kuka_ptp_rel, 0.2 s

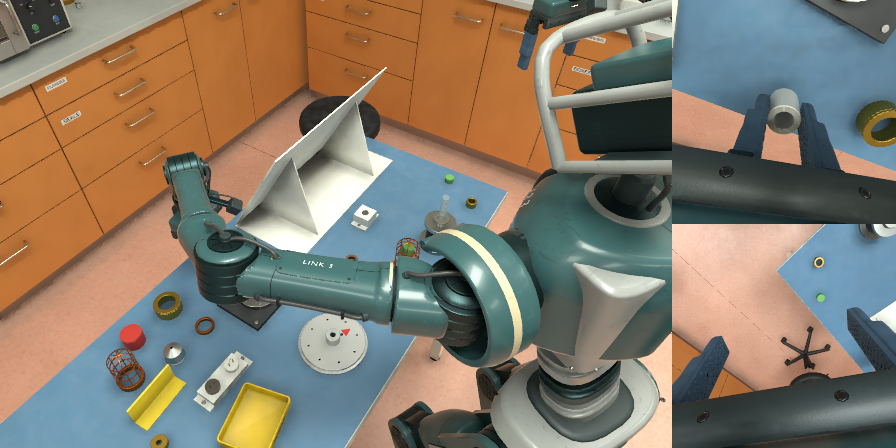R joints 129 49 -96 93 -62 112 -133, 419 -261 378, 0 0 -100, 0 100 0, 110. L joints 91 55 -104 62 -84 79 -134, 540 461 66, 0 1 -100, -64 76 0, 27. Torso joints 406. Base. Camera -211 545 868, 61 -32 -72, -47 -88 0

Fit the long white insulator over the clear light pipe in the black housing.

L: PTP_REL {A1 5.00, A2 3.74, A3 1.01, A4 8.47, A5 -1.06, A6 5.06, A7 4.77}
L: GRIP(22.5)
